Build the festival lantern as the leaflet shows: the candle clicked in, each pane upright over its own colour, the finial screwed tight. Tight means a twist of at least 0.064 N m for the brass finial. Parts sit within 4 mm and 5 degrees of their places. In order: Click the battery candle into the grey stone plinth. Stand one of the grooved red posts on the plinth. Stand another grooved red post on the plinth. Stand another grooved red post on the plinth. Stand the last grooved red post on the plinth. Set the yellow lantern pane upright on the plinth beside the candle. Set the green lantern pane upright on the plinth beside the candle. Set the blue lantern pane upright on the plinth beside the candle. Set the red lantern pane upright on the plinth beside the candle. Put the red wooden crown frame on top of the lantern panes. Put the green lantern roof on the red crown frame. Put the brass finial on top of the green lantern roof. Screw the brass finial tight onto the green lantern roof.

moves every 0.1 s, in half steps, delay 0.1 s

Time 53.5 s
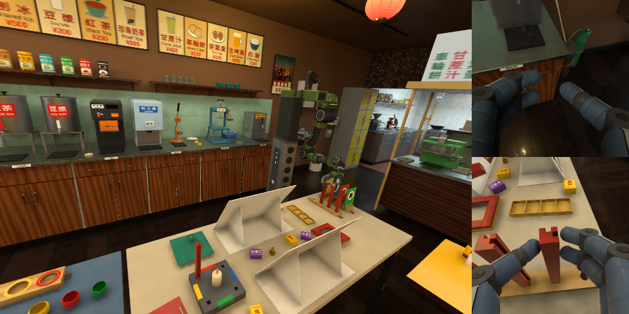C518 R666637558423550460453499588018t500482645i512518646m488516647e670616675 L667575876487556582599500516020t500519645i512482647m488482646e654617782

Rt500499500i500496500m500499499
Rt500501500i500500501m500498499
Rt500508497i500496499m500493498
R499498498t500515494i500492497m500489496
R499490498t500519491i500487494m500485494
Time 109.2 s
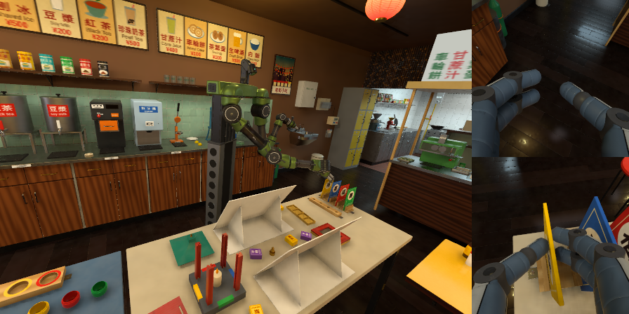C518 R685639585571564529542494410002t500491646i512509647m488509646e567590556 L649575733549556567581500442020t500519645i512482647m488482646e574617675

Rt500501499i500498499m500501500
Rt500513494i500489495m500493496
R496496501t500524487i500481491m500485491
R498484501t500530481i500475487m500478488
R498468501t500528482
R498448499i500475487
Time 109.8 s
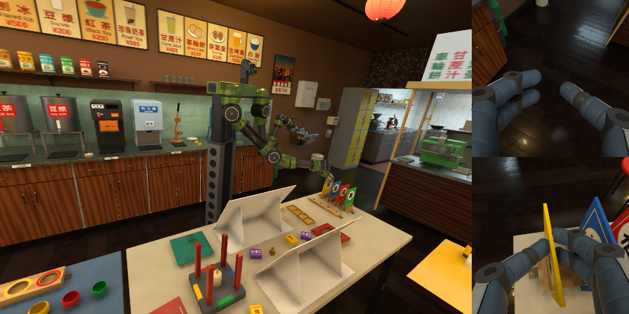C518 R685638585571564529543494410000t500493644i512508647m488508646e567590556 L649576733549556567581500442020t500519645i512482647m488482646e574617675

R496434499t500527483
R496434499
R498442499
R498462499
hold
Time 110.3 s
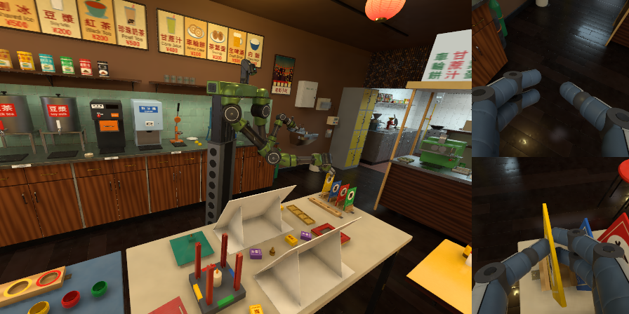C518 R685627585571564529542494410000t500493644i512508647m488508646e567591556 L649575733549556567581500442020t500519645i512482647m488482646e574617675

hold
hold
hold
R496478499
R496458499
R494434493499504498500
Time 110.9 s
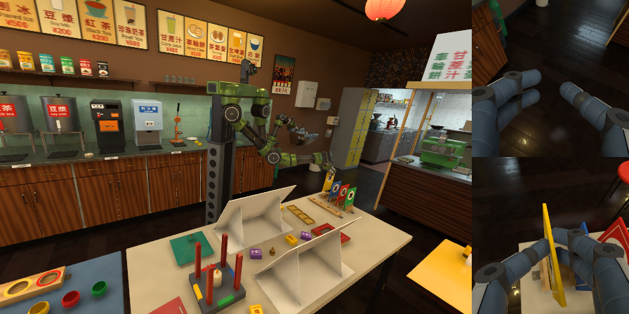C518 R685624585571564529543494410000t500493644i512508647m488508646e567591556 L649576733549556567581500442020t500519645i512482647m488482646e574617675

R492418488499508498500
R487400479499514498500
R482384474499522498500
R476378467499532498500
R473380464499540498500
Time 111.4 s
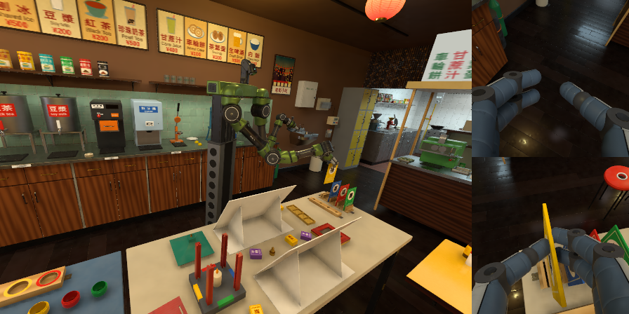C518 R684605581574564522534493406000t500493644i512508647m488508646e566592556 L649576733549556567581500442020t500519645i512482647m488482646e574617675

R472388460499544498500
R473398458498546499500t500526484m500478488
R473410458498544499500
R474420462498542499500
R476436469498534499500
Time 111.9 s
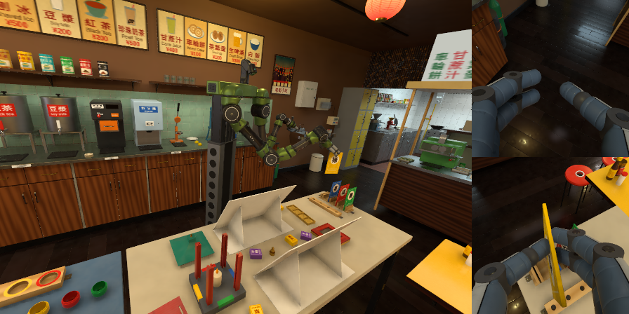C518 R679584572577563498504492400000t500493644i512508646m488508646e564594557 L649576733549556567581500442020t500519645i512482647m488482646e574617675

R481450478498526499500
R488470487498516499500
hold
R497494497500504500500
hold
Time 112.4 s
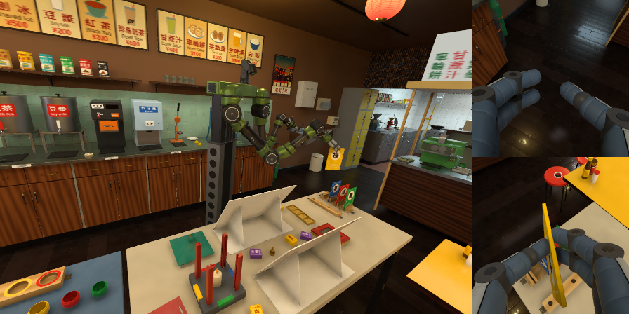C518 R677576569577563485489491401000t500493644i512508646m488508646e564593559 L649576733549556567581500442020t500519645i512482647m488482646e574617675

hold
R496498499
B500499498
B501495492
B502489482
B504482472
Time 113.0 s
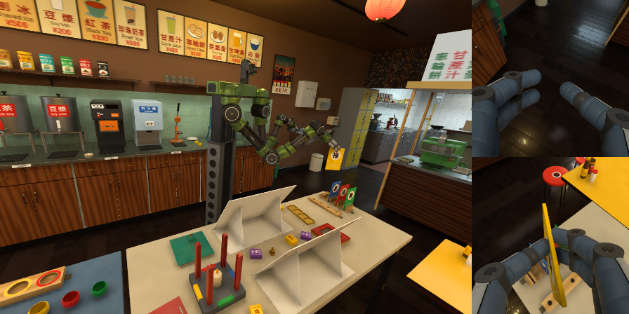C518 R676576567576563484487491401000t500493644i512508646m488508646e564593558 L650576731549556567581499441020t500519645i512482647m488482646e574617674

B505477463
B505471455
B506467447
B506462439
B507458433
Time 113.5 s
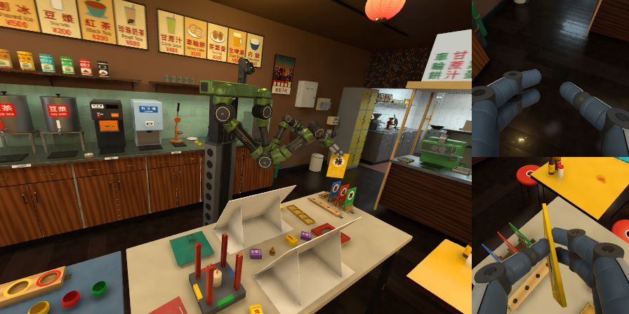C518 R662576530573563474473491404000t500493644i512508646m488508646e550593538 L660576696558556559571500430020t500519645i512482647m488482646e577617651

B507455428
B507452423
B507450419
B508448418
B508448417
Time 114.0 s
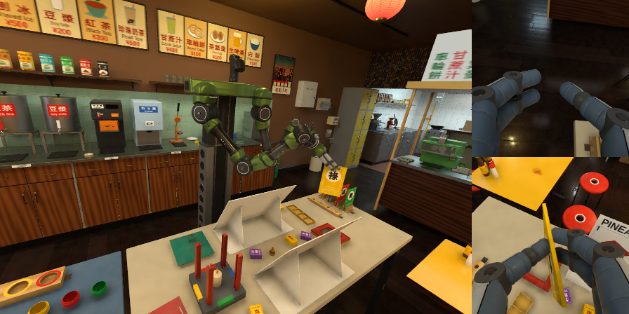C518 R623576469563563455449491415000t500493644i512508646m488508646e516593507 L666576630572556541550500413020t500519645i512482647m488482646e573617609

Rt500526485i500475486m500477487 B507448417
B507449418
B507450420
B507453424
B507456429
